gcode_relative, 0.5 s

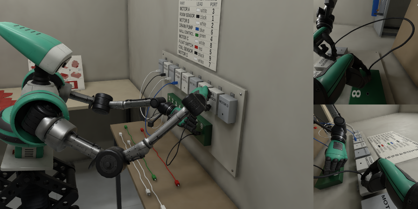R 671 -273 1124, 72 33 -61, 4 86 51, 1, tips 14 36 124, 17 58 125, 7 45 63, -10 43 56, -22 42 51. L 673 -197 975, 74 -28 -61, 11 95 -31, 2, tips 17 -34 124, 16 -57 125, 7 -45 63, -10 -43 56, -22 -41 51. Base. Camera 144 -1232 1522, 30 89 -34, 95 -32 1

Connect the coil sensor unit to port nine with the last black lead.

T1 G91 G1 X4.5 Y-1.4 Z-0.8 A-0.3 B-1.0 C2.0 S0.0
T2 G91 G1 X4.7 Y0.9 Z-1.1 A0.1 B-1.1 C-1.4 S0.0
M100 (base) -0.3 0.0 0.0
